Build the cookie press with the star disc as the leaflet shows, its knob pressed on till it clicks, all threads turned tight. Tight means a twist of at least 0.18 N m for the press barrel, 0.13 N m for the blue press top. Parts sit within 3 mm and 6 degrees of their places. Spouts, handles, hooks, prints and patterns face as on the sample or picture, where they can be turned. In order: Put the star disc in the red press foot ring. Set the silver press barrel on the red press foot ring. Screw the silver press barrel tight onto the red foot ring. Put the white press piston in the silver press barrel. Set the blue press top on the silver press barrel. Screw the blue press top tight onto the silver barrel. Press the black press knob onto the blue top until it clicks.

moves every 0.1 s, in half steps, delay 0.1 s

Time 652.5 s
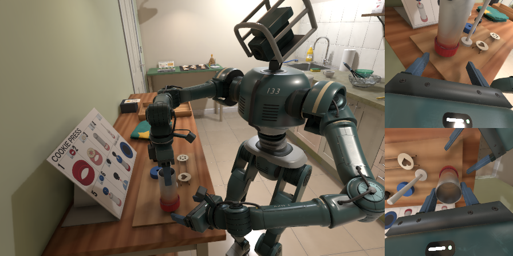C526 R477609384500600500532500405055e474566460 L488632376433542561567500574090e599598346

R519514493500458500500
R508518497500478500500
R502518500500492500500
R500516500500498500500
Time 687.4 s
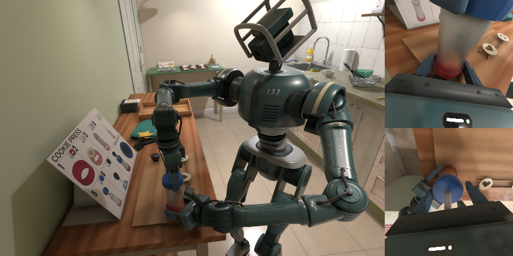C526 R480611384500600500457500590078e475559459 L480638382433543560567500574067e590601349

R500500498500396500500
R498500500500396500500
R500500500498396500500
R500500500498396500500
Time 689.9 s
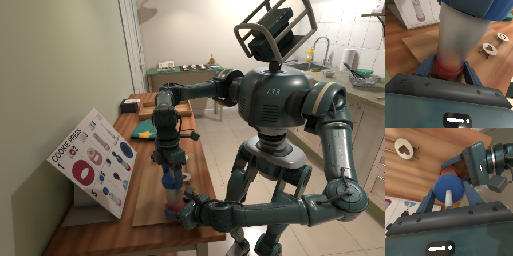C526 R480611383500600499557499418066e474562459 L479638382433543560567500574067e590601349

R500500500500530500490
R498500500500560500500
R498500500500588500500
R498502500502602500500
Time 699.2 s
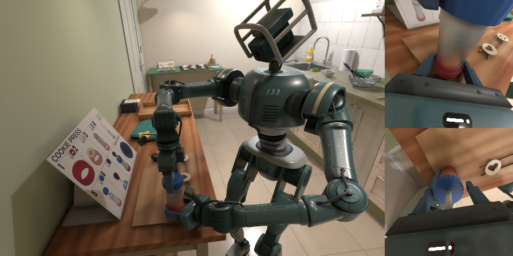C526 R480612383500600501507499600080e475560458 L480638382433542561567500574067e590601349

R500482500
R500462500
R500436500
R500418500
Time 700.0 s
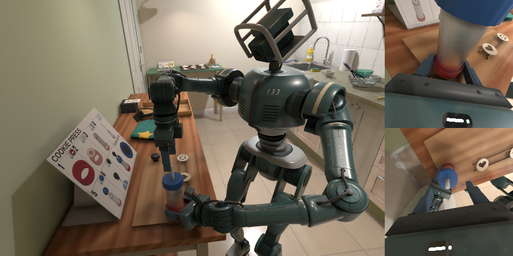C526 R479591385500600500507500600080e477549459 L480638382433542560567500574067e590601349

R473502588498486506500
R471518594495484508500
R471530594495482510500
R471534594497480512500
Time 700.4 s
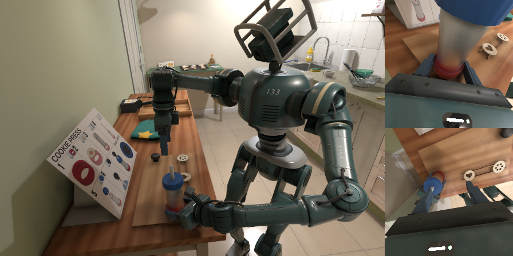C526 R474590403494600497497503600080e467549478 L480638382433542560567500574067e590601349

R471536590497480512500
R469540590497480512500
R469544588499480512500
R471546588499478514500e500524600
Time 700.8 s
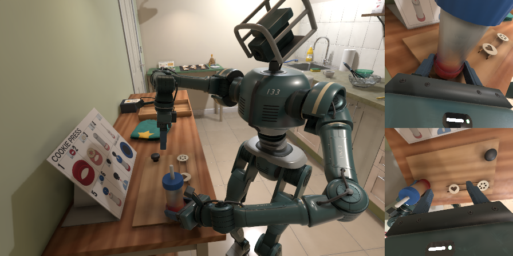C526 R467598423486599492481505598080e461555501 L480638382433542560567500574067e590601349

R471548586499480514500e508524601
R469548584499482512500e516526600
R470552582499482510500
R470554580499484510500
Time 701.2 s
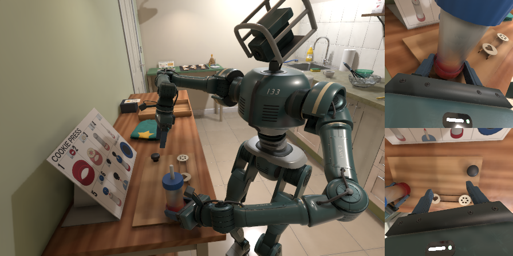C526 R461609443478597489466503594080e463560524 L480638382433542560567500574067e590601349

R473556570501488510500
R473558558501492508500
R479550535500494504500
R487536511
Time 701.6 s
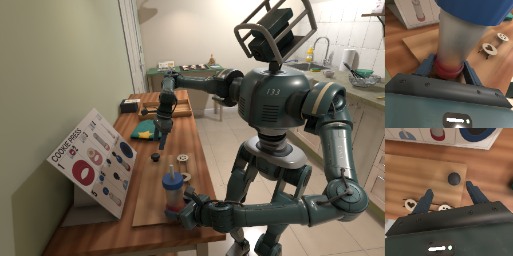C526 R455622459472595486456500590080e470567542 L480638382433542560567500574067e590601349

R492520499
R496508498
hold
hold
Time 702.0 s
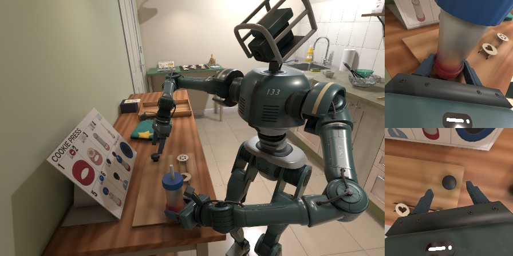C526 R453627460472595486455500589080e471568543 L480638382433542560567500574067e590601349

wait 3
R498508500500500500482
R494518498
R492526497
R490530495500500502500
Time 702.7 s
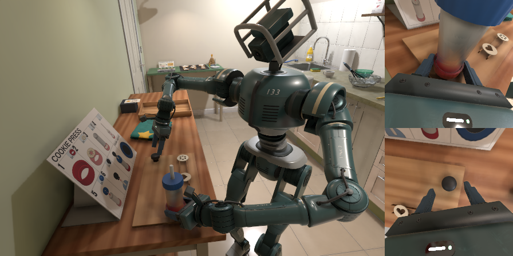C526 R452630460472595486455500589066e471569543 L480638382433542560567500574067e590601349

R490530495
R492528495
R494522498
R494514498
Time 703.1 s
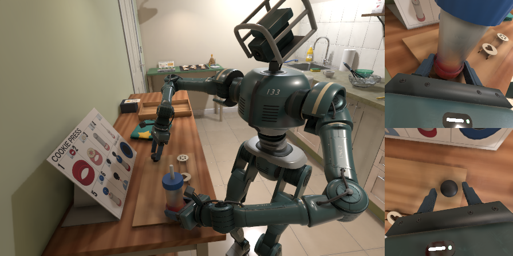C526 R450636459471595486455500589062e470571541 L480638382433542561567500574067e590601349

hold
R500502500
hold
hold
hold
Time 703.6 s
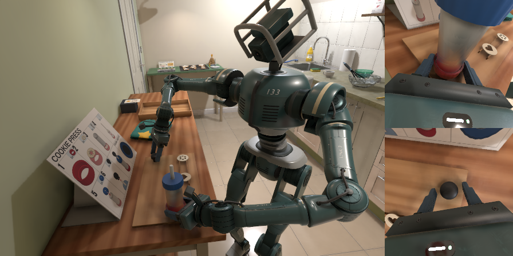C526 R450638459471595486455500589062e470571541 L480638382433542560567500574067e590601349

R500500500500500500460
R500500500500500500460
R500500500500500500460
R500500500500500500460
R500500500500500500460
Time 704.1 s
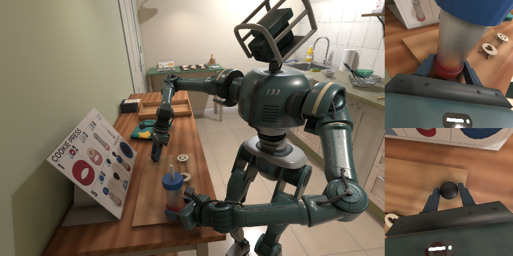C526 R450638459471595486455500589042e470571541 L480638382433542560567500574067e590601349

R500500500500500500490
R500490500500500500490
R502472498500500500490
R507454483500498500500e491482487
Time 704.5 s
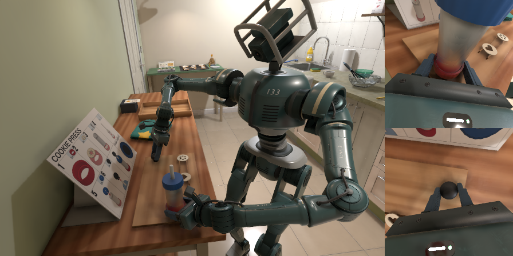C526 R450637459471595486455500589040e470571541 L480638382433542561567500574067e590601349

R517442457500494500500
R525436436502492500500
R532438426502490500500
R534440420500488500500
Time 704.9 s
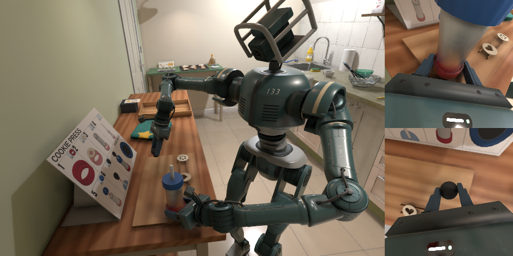C526 R453625450472595485452500588040e466567534 L480638382433542560567500574067e590601349

R534442420500486498500e480472422
R534444416500486498500e484468419
R535446414500484500500e490468417
R535446414498484500500
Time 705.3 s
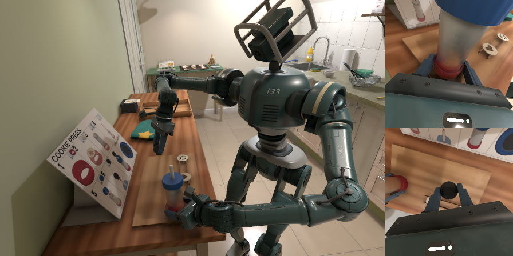C526 R461611432474595483443500582040e461561516 L480638382433542560567500574067e590601349

R536448417498484500500
R537448415500486500500
R535448412500486502500
R534450416498488502500
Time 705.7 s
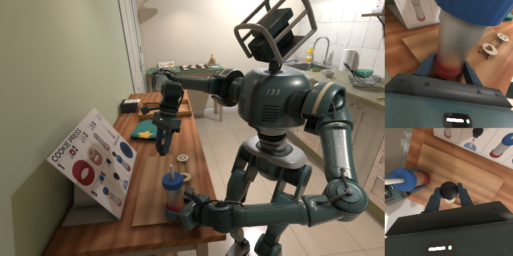C526 R468600413476595480434500575040e462555496 L479638382433542560567500574067e590601349

R534452418498490500500
R529460430498492500500
R522472452
R510486475500498500500
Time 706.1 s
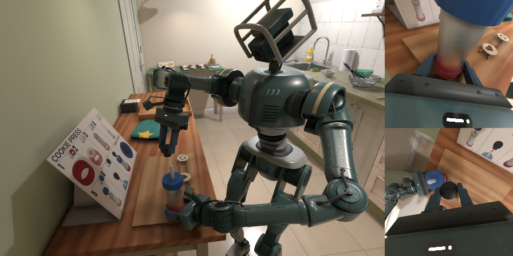C526 R476589395478595477428500570040e467549479 L480638382433542560567500574067e590601349

R503494490
hold
hold
hold
hold
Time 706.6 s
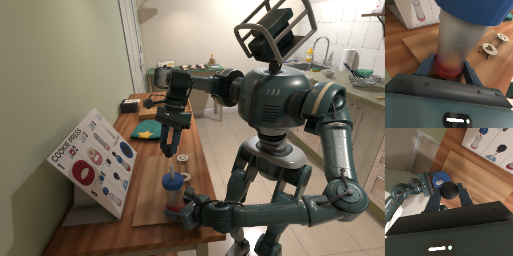C526 R477587392478595477428500569040e468548475 L480638382433542560567500574067e590601349

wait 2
R505500488
R508502475
R511506463
R511510461
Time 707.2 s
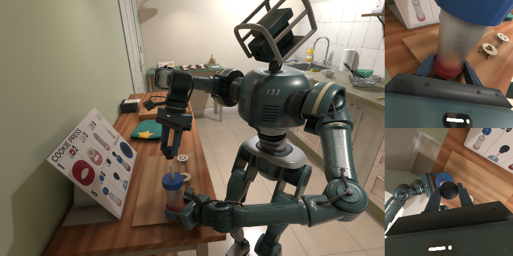C526 R478588388478595477428500569040e469548473 L480638382433542560567500574067e590601349

R508514473
R503516486
R500518496
R500518500
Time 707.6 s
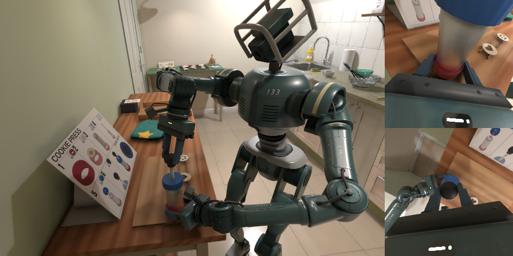C526 R480591383478595477428499569040e472549467 L480638382433542560567500574067e590601349

R500516500
R500516500
R500514500
R500520502
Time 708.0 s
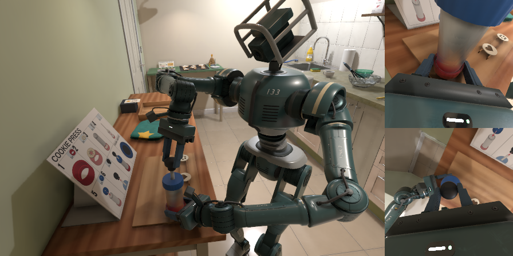C526 R480593382477595476428500569040e471551467 L480638382432542560567500575067e590601349

R500526502
R500530502
R500532500
hold
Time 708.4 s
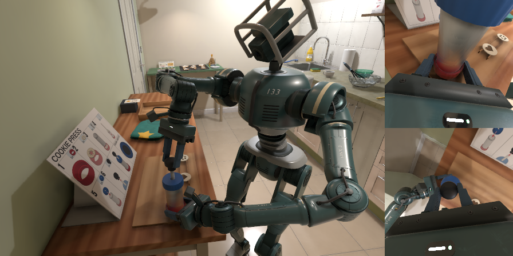C526 R480594382477594475428500569040e471551468 L480638382432542560567500575067e590601349

hold
R500536502
R500540502
R500544502
R502546502
R502548502
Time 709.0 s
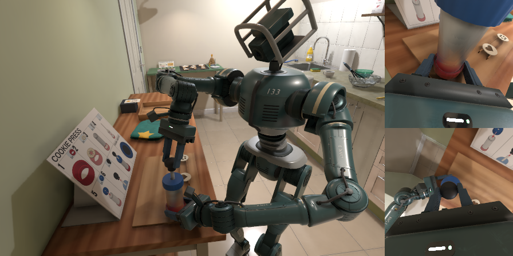C526 R480594382476594475428500569040e471551468 L480638382432542560567500575067e590602349

R500550502
hold
R500548502
R500538502
R502526502
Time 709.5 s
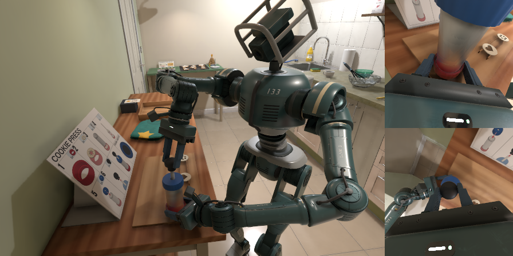C526 R480594382476594474428500569040e471551468 L480638382432542560566500575067e590602349

R502512502
R502502502e502494500
R502500502e502492498
Re502496496
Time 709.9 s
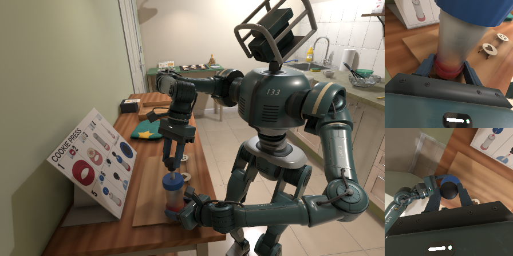C526 R480594383477594476428500569040e471551468 L480638382433542560567500574067e590601349

R500500500
hold
R500500500500500500525 L500500500500500500521
hold
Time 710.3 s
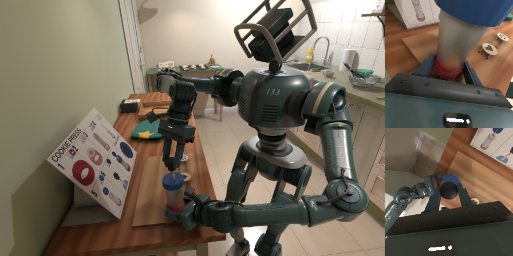C526 R480594383478595477428500569040e471550467 L480638382433543560567500574067e590601349

hold
hold
hold
hold
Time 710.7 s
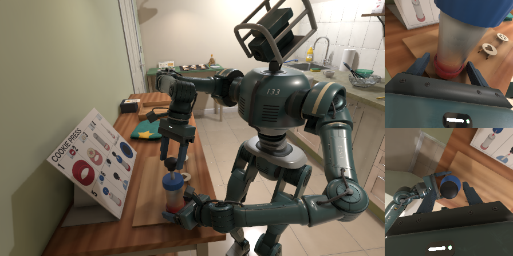C526 R480594383478595477428500569065e471550467 L480638382433542560567500574088e590601349

R502498500 L502500498
R504484504 L511494489
R507464509 L524484478
R513442515 L541474463
R519426519 L554466450
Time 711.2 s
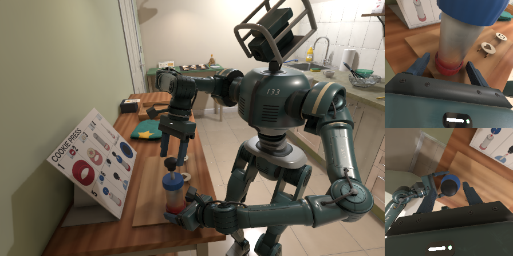C526 R481590383478595477428500569065e472548468 L482636380433542560567500574088e593600348

R520420522 L558464448
R519422519 L556466450
R513440515 L543474463
R509464509 L526484476
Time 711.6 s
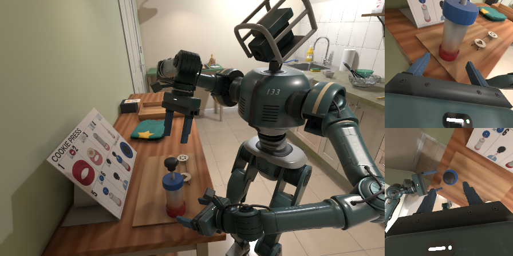C526 R485573388478595477428500569065e474540470 L494628369432542560567500575088e605596344

R504484504 L511494489
hold
hold
hold
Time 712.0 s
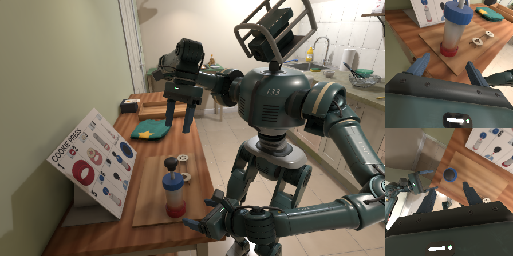C526 R486567389478595477428500569065e475538470 L498626365432542560567500574088e609595343

hold
hold
hold
hold
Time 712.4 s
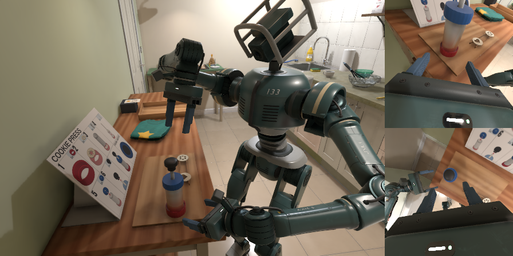C526 R486568389478595477428500569065e475538470 L498626366433542560567500574088e609595343

hold
hold
hold
hold
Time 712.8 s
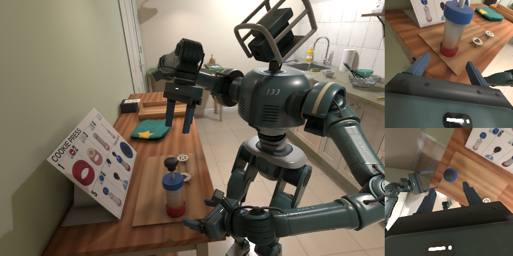C526 R486568389478595477428500569065e475538470 L498626366433542560567500574088e609595343

done
